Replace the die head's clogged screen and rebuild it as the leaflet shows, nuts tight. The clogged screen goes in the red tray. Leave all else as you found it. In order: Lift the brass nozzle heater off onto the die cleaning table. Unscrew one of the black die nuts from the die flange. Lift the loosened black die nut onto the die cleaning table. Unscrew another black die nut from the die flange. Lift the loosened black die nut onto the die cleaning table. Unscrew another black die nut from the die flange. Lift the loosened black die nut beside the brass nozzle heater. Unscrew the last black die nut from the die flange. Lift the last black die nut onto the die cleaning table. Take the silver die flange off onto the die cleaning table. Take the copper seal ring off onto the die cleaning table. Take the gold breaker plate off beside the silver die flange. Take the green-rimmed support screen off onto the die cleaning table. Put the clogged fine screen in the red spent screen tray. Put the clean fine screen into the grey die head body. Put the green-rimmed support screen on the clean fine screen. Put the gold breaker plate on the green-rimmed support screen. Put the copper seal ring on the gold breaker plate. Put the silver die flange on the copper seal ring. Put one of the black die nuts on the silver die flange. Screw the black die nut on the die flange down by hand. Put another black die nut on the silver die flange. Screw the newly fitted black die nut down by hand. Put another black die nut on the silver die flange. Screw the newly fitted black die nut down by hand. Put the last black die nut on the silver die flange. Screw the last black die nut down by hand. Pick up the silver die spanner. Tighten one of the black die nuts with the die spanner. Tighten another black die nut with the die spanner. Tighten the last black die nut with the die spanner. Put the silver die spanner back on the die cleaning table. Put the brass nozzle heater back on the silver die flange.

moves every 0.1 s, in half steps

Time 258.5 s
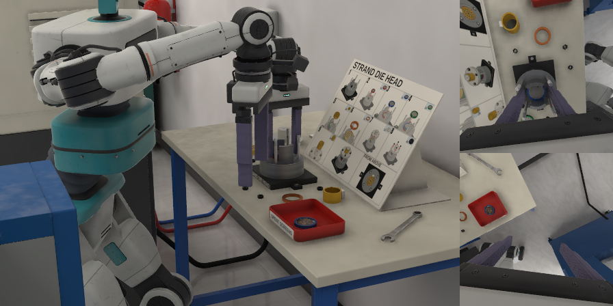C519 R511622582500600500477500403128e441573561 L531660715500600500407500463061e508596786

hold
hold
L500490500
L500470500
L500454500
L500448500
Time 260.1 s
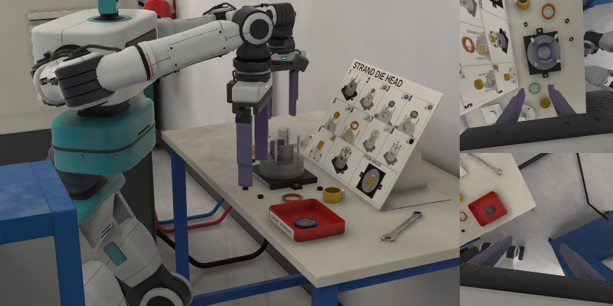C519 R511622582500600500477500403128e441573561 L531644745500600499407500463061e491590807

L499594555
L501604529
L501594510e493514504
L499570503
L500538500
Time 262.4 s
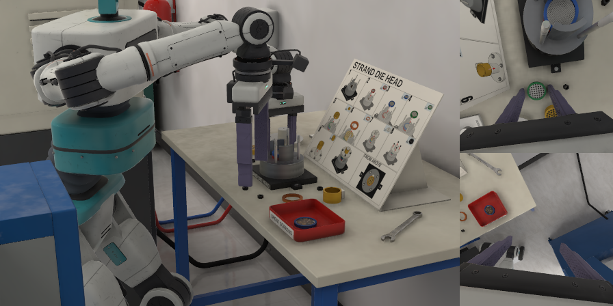C519 R511622582500600500477500403128e441573561 L531675753500600500407500462058e485597811

hold
L500500500500500500460
L500500500500500500490
L500496500500500500490
L500480500500500500490
L500460500
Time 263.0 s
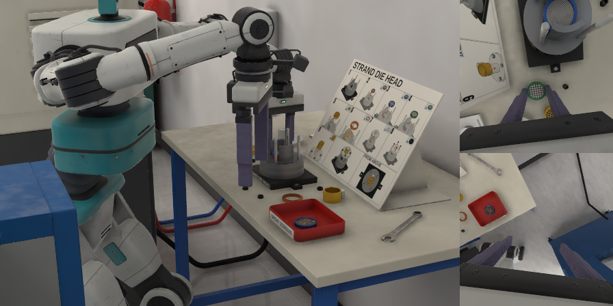C519 R511622582500600500477500403128e441573561 L531673753500600500407500462048e485596811

L500434500
L499412498
L501400489
L501398477
L500408449
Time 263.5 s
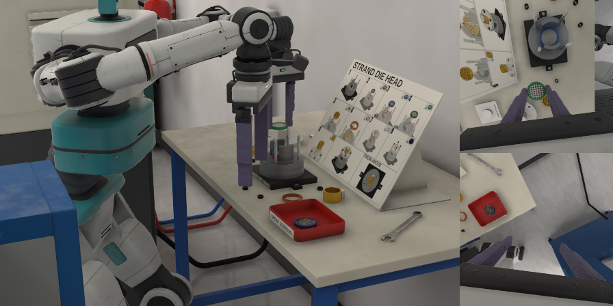C519 R511622582500600500477500403128e441573561 L531649750500600500407500462048e487591810

Re500498500 L500428424e557476450
L502458403e565478436
L502484392
L502500396
L502508409
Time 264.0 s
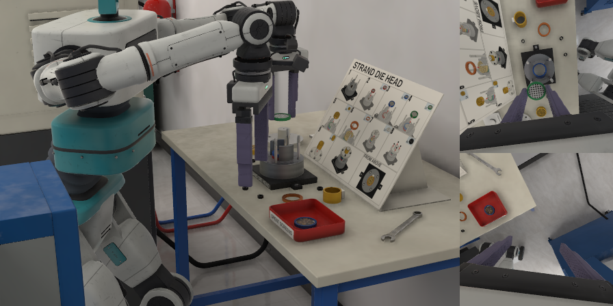C519 R511622582500600500477500403128e441573561 L531639724499600501407500462048e504587792

L500528437
L499548466
L500552487
L499542498
L501524502
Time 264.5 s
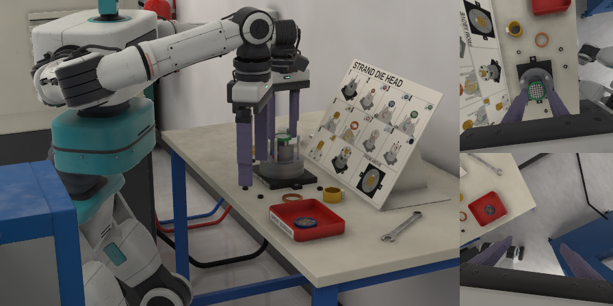C519 R511622582500600500477500403128e441573561 L531649715500600500408500462048e508592786

hold
L500500500
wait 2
L500502500
L499506498
L499512498
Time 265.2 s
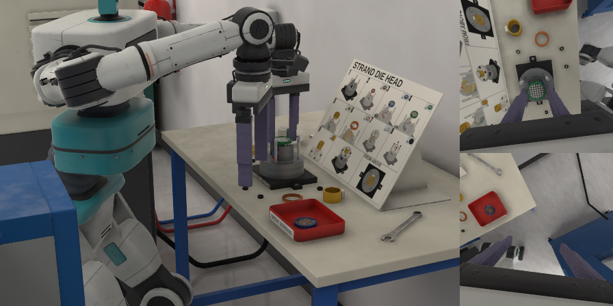C519 R511622582500600500477500403128e441573561 L531651715500600500407500462048e508592786

L500514500
L500510500
L500506500
hold
hold
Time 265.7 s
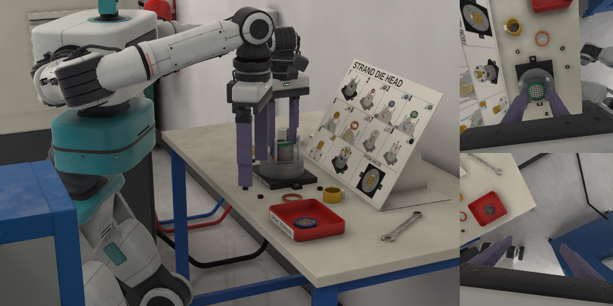C519 R511622582500600500477500403128e441573561 L531653715500600500407500462048e508593786

L500512500
L500524500
L500522500
L500516500
hold
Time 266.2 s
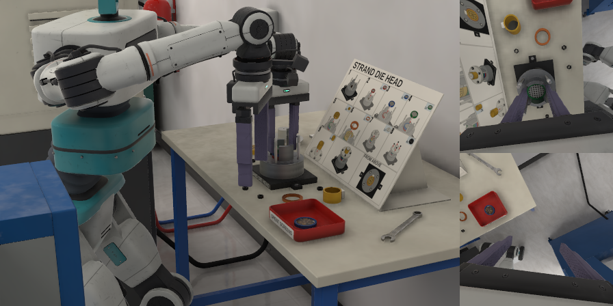C519 R511622582500600500477500403128e441573561 L531657715500600500407500462048e508595786

hold
L500502500
hold
L500502500500500500514
hold
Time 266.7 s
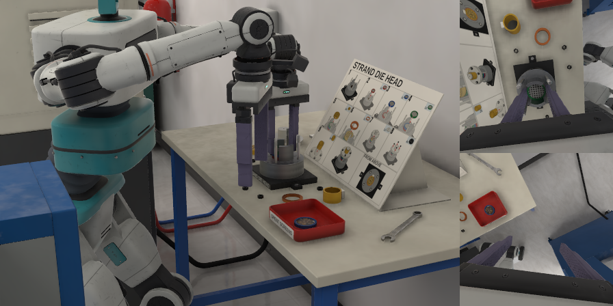C519 R511622582500600500477500403128e441573561 L531658715500600500407500462048e508595786

hold
hold
L500496500
L500480500
L502462499
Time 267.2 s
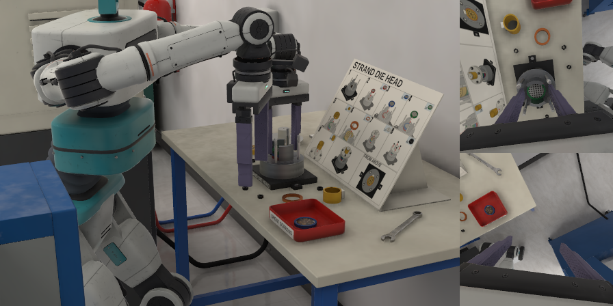C519 R511622582500600500477500403128e441573561 L531656715500600500407500462062e508595786

L500452500e503474497
L500448500e503470497
L501452502
L497458505
L493462523
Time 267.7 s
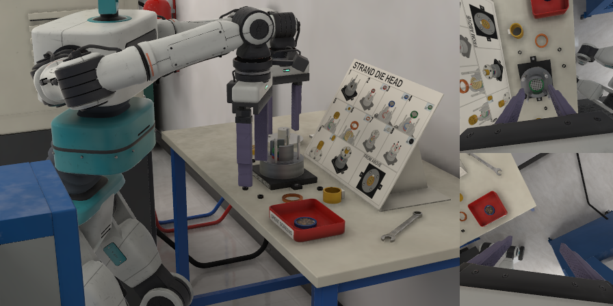C519 R511622582500600500477500403128e441573561 L531643716500600500407500462062e508588786

L486468547
L477482577
L469496599500500500500
L464502609
L465502611
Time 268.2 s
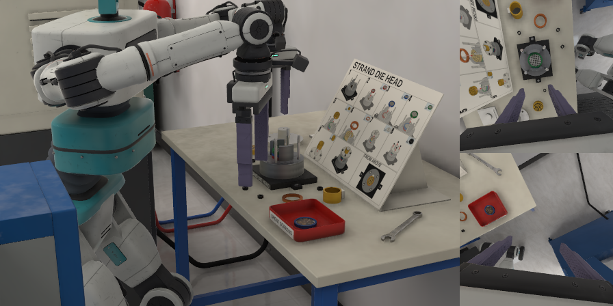C519 R511622582500600500477500403128e441573561 L524639737501600500407500462062e494588805

L467512610
L467528606
L473554589
L478580568
L487596542
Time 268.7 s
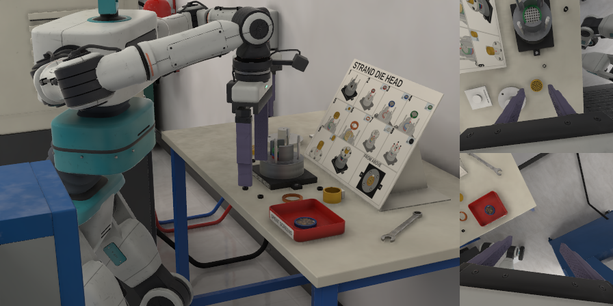C519 R511622582500600500477500403128e441573561 L516651763500600500407500462062e468589821

L494598521
L498578507
L501552502
L500526500
hold
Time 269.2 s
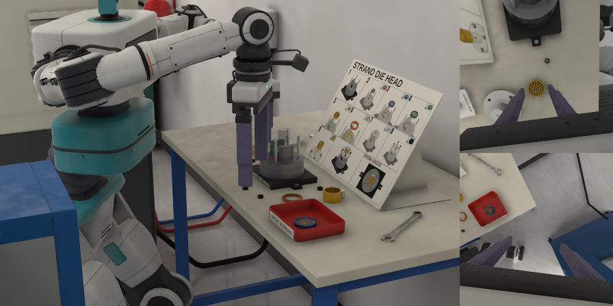C519 R511622582500600500477500403128e441573561 L516669766500600500407500462062e466591822

hold
hold
L502514499
L500528500
L500528500
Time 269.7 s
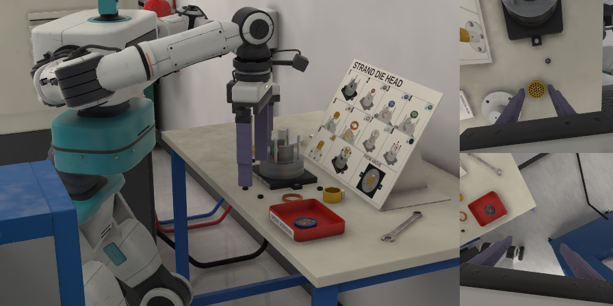C519 R511622582500600500477500403128e441573561 L516672766500600500407500462062e467591821

L500522500
L500512500
L500504500
hold
hold
L500500500500500500460
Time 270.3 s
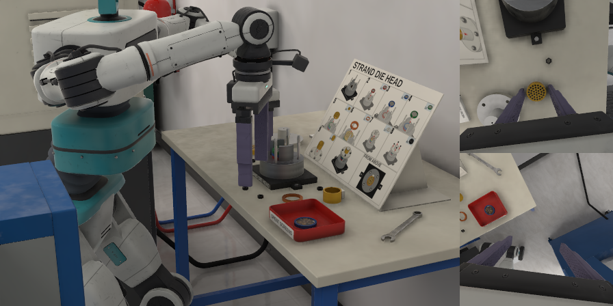C519 R511622582500600500477500403128e441573561 L516675766500600500407500462062e467592821

L500500500500500500460
L500500500500500500460
L500500500500500500460
L500500500500500500490
L500500500500500500490
L500496500500500500490
L500480500
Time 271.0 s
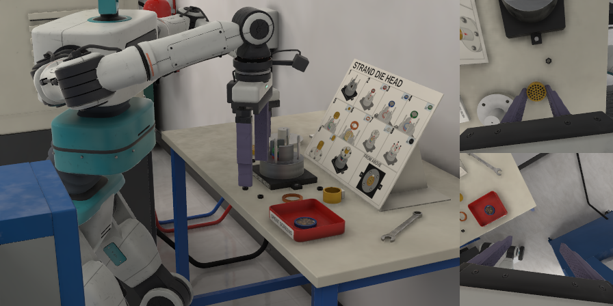C519 R511622582500600500477500403128e441573561 L515674766500600500407500462049e467592821

L500458500
L500430500
L501408497
L506394485
L509394470e536490488
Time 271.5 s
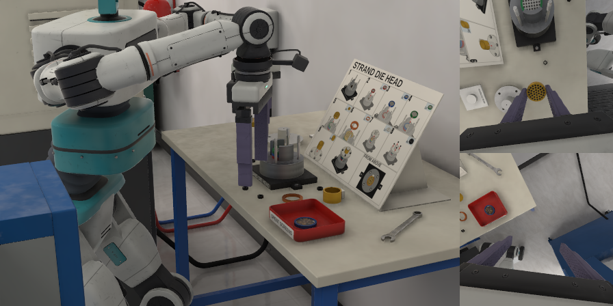C519 R511622582500600500477500403128e441573561 L516651764501600500407500462049e466590822

Re500496500 L517412444e566488472
L526432420
L533460401
L534482392
L533494390
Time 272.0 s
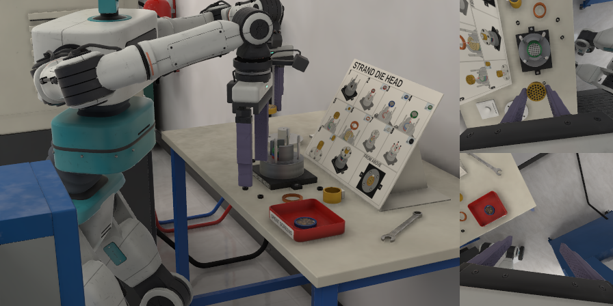C519 R511622582500600500477500403128e441572561 L524638739499600501407500462049e491588807

L533498390e578494417
L533502396
L531508408
L519528437
L510548467
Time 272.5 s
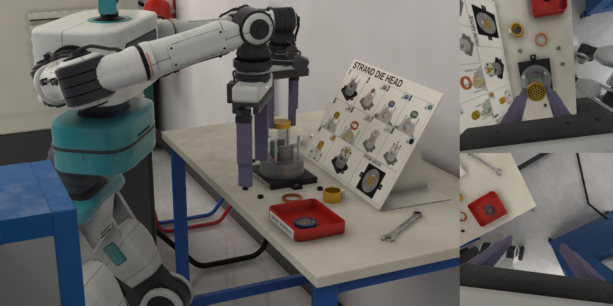C519 R511622582500600500477500403128e441573561 L531643716500600501407500462049e508588786

L504552488
L501542497
L500524500
hold
hold
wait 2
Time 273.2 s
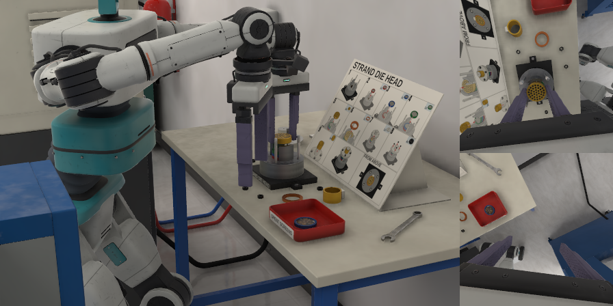C519 R511622582500600500477500403128e441573561 L531650715500600500407500462049e508592786

L500502500
L500506500
L500512500
L500514500
hold
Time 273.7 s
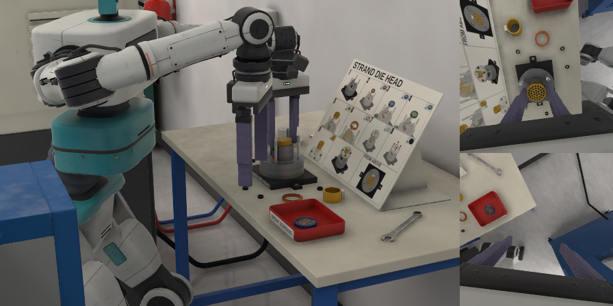C519 R511622582500600500477500403128e441573561 L531653715500600500407500462049e508593786

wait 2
L498500501
hold
L500506500
L500514500
L500514500
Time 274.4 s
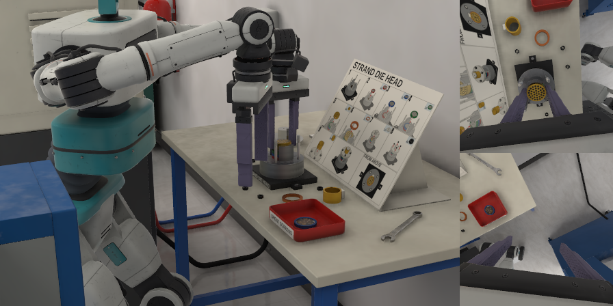C519 R511622582500600500477500403128e441573561 L531655715500600500407500462049e508594786

L500510500
hold
hold
hold
L500502500500500500513
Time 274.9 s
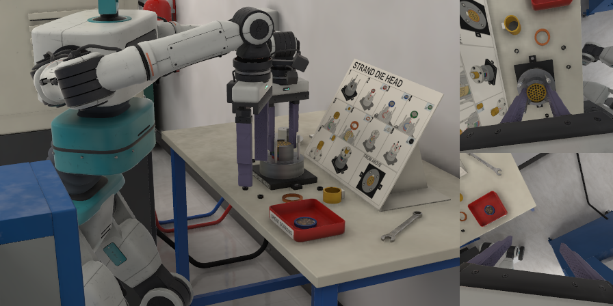C519 R511622582500600500477500403128e441573561 L531656715500600500407500462049e508595786

hold
hold
hold
hold
hold
L500490500
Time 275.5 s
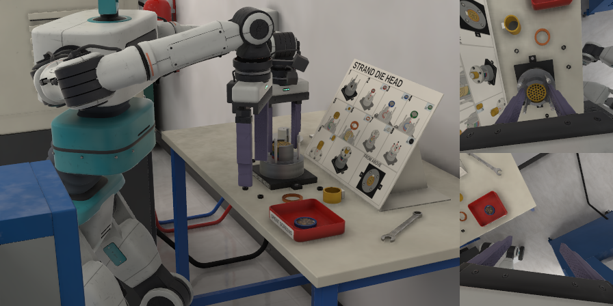C519 R511622582500600500477500403128e441573561 L531656715500600500407500462062e508595786

L500472500
L500458500
L500450500e502474499
L501450497e503472497
L501454496
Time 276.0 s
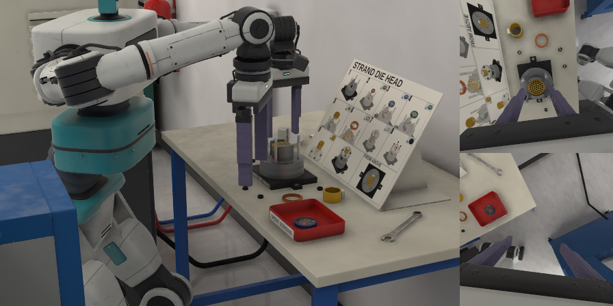C519 R511622582500600500477500403128e441572561 L531645715500600500407500462062e508589786

L504464480
L506474454
L509484425
L512496403
L513512393
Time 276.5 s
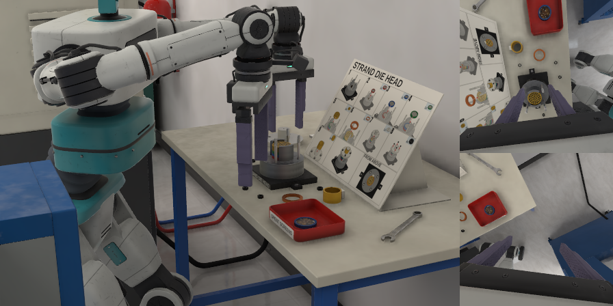C519 R511622582500600500477500403128e441572561 L533639700500600500407500462062e514587770

L511528393e519500405
L510552408e513514418
L510578429e505534439
L506598456
L504604480
